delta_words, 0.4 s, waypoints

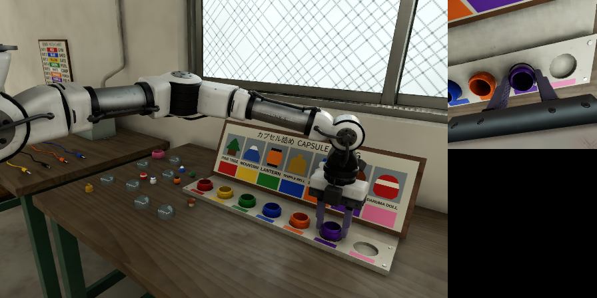R 253 381 567, 1 100 0, 81 -1 -59, 44. Base. Camera 416, 1 33 94, 100 -2 0

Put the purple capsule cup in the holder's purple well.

R down 6 away 1 tipaway 0 open 18 B500500500
